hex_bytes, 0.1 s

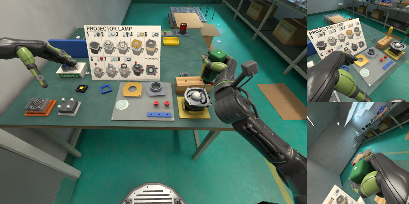R 191 259 422, -51 0 86, 86 2 51, 10, tips 15 30 123, 21 58 124, 5 51 124, -13 56 121, -27 73 109. L -298 266 338, 54 82 -21, -35 -1 -94, 96, tips 15 12 123, 21 -106 124, 4 -106 125, -13 -107 122, -28 -104 102. Base. Head -1 51. Camera 554, 0 78 63, 100 0 0

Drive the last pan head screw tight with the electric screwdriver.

7FE7B088F7BA801801FFF8008008008008008008008008008008008008008008007FB7FD800800800800000800800800800800800800800800800800800800800800800800800800800
